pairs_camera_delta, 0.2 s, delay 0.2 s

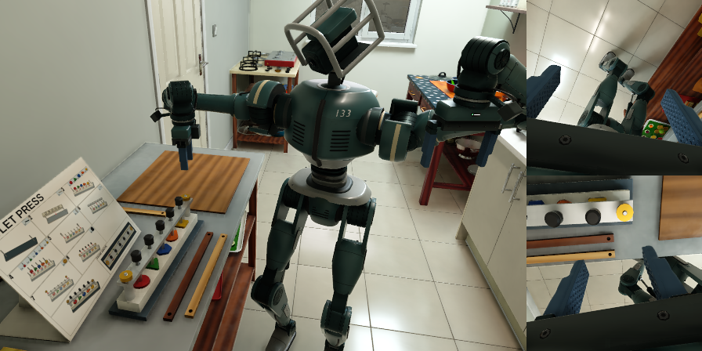R -230 -44 1105, -1 89 47, 2 -47 89, 60. L 393 -31 759, -3 88 47, -100 1 -8, 110. Base. Camera 740, 3 -88 -47

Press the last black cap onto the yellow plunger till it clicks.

done
